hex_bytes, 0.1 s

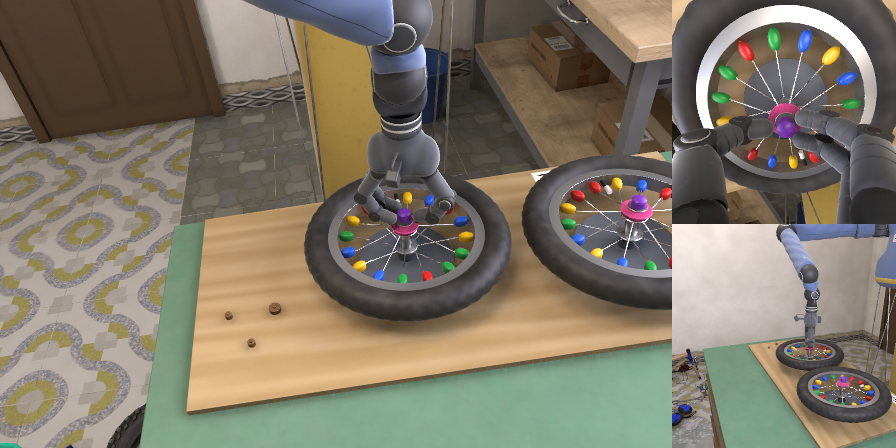R 43 671 741, 0 100 0, -94 0 33, 23, tips 0 -24 158, 15 22 160, -15 22 160. Camera 789, -8 67 74, 99 11 0

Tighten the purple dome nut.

7FA8038018007FD59DD94800800800800800800800800800
